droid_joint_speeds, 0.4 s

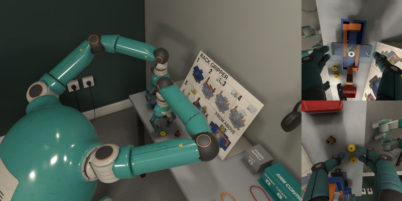R joints 127 75 -72 121 107 -94 -85, 445 -165 64, 0 0 -100, -94 33 0, 30, tips 0 -24 145, 12 23 147, -12 23 146. L joints 150 35 -101 72 -58 83 43, 563 -28 84, 0 0 -100, 95 -31 0, 107, tips 0 62 146, 12 -62 147, -12 -62 147. Torso joints 269. Base. Camera -137 -699 946, 51 53 -68, 72 -69 0

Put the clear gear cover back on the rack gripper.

[0.00, 0.00, 0.00, 0.00, 0.00, 0.00, 0.00, 0.76, 0.000, 0.000, 0.000, 0.000, 0.000, 0.000, 0.000, 0.000, 0.000, -0.03, 0.00, -0.01, 0.03, -0.03, -0.04, 0.02, 0.27, 0.000, 0.000, 0.000, 0.000, 0.000, 0.000, 0.000, 0.000, 0.000, 0.000, 0.000, 0.000, 0.000]
